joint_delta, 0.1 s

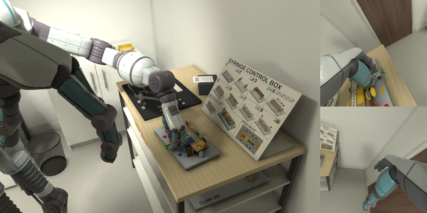R joints 76 68 -35 120 -109 96 -139, 590 -364 534, 0 0 -100, 100 0 0, 119, tips 21 -14 152, 30 130 154, 6 130 155. L joints 51 46 -56 96 68 -53 -17, 670 169 61, 0 1 -100, -59 81 1, 14, tips 22 -39 154, 34 -73 155, 10 -74 154. Torso joints 556. Base. Camera 770 -581 729, -16 82 -54, 99 15 -7

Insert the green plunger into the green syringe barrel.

R500499499499499500500500t500500500 L500500500498498500503501t500501500i500499500m500499500
